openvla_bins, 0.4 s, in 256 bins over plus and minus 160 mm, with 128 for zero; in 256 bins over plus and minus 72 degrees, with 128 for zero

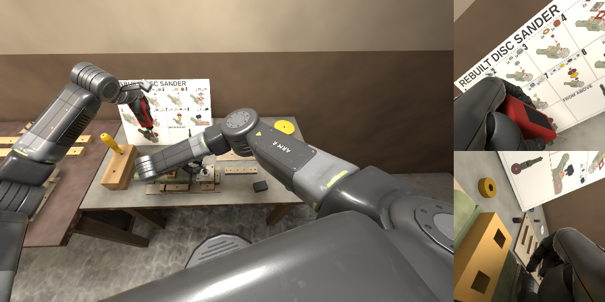R -103 64 661, 65 49 58, 14 -83 54, 0, tips 18 34 106, 19 55 108, 6 43 71, -10 40 63, -21 40 56. L -309 -134 603, 0 59 81, 11 80 -59, 36, tips 15 -21 124, 21 -72 126, 4 -71 125, -12 -70 121, -28 -67 109. Base. Head -17 53. Camera 640, 0 -59 -81

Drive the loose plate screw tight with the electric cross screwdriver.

126 127 129 128 128 128 0 128 128 128 128 128 128 128 128 128 128 128 128 128 128 128 128 128 128 128 128 128 56 128 128 128 128 128 128 128 128 128 128 128 128 128 128 128 128 128 128 128 128
